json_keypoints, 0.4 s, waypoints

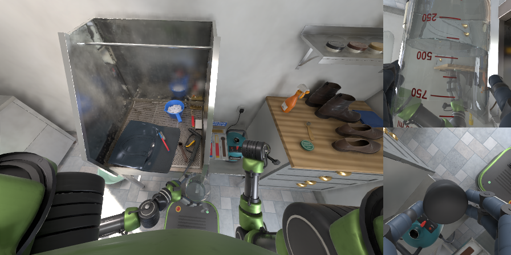R 367 -320 988, -11 -28 -95, -74 66 -11, 52, tips 0 -37 145, 12 32 146, -12 30 146. L 220 2 958, 23 -86 -46, 97 26 0, 118, tips 0 68 147, 12 -64 147, -12 -68 148. Base. Head 5 55. Camera 105 16 1650, 57 4 -82, 9 -100 1
{"right": {"points": [380.8, -286.1, 1102.1, 393.9, -343.3, 991.5, 340.7, -296.0, 983.9], "thumb": [0.0, -37.5, 144.9], "index": [11.5, 32.1, 146.5], "middle": [-11.5, 30.3, 146.1]}, "left": {"points": [192.6, 104.2, 1013.8, 286.5, 19.4, 957.9, 153.6, -16.4, 958.4], "thumb": [0.0, 68.4, 146.6], "index": [11.5, -64.2, 147.3], "middle": [-11.5, -68.4, 147.8]}, "base": [0.0, 0.0, 0.000], "head": [0.086, 0.960]}

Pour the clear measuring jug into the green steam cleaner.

{"right": {"points": [378.7, -293.8, 1101.0, 386.3, -345.4, 989.2, 344.4, -307.9, 983.4], "thumb": [0.0, -11.0, 138.7], "index": [11.5, 6.6, 139.5], "middle": [-11.5, 7.8, 139.4]}, "left": {"points": [190.9, 97.3, 1016.0, 277.7, 10.8, 959.7, 159.1, -21.1, 959.9], "thumb": [0.0, 41.7, 151.1], "index": [11.5, -31.2, 149.3], "middle": [-11.5, -54.0, 151.8]}, "base": [-24.9, -84.3, 0.014], "head": [0.084, 0.960]}
